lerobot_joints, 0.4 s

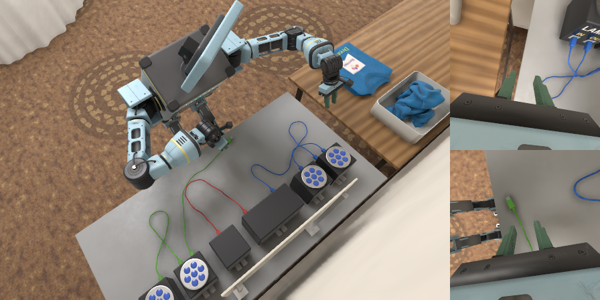R joints 128 34 -89 128 95 -71 2, 372 -33 104, -2 34 -94, 100 5 0, 36. L joints 119 75 -69 97 84 -88 21, 548 486 163, 34 0 -94, 0 -100 0, 36. Torso joints 313. Base. Camera 917 -373 1233, -40 26 -88, 61 79 -4
{"right_j1.pos": 128.3, "right_j2.pos": 33.8, "right_j3.pos": -88.8, "right_j4.pos": 128.4, "right_j5.pos": 95.4, "right_j6.pos": -70.5, "right_j7.pos": 1.6, "right_grip.pos": 33, "left_j1.pos": 119.2, "left_j2.pos": 75.2, "left_j3.pos": -69.4, "left_j4.pos": 96.9, "left_j5.pos": 83.8, "left_j6.pos": -88.0, "left_j7.pos": 20.6, "left_grip.pos": 33, "t1.pos": 313.3, "forward.pos": 0.0, "left.pos": 0.0, "turn_left.pos": 0.0}

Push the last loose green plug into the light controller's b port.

{"right_j1.pos": 125.1, "right_j2.pos": 22.3, "right_j3.pos": -90.4, "right_j4.pos": 125.6, "right_j5.pos": 93.2, "right_j6.pos": -69.0, "right_j7.pos": -4.8, "right_grip.pos": 33, "left_j1.pos": 119.5, "left_j2.pos": 75.1, "left_j3.pos": -69.2, "left_j4.pos": 96.9, "left_j5.pos": 83.9, "left_j6.pos": -88.4, "left_j7.pos": 20.7, "left_grip.pos": 33, "t1.pos": 310.7, "forward.pos": 0.0, "left.pos": 0.0, "turn_left.pos": 0.0}
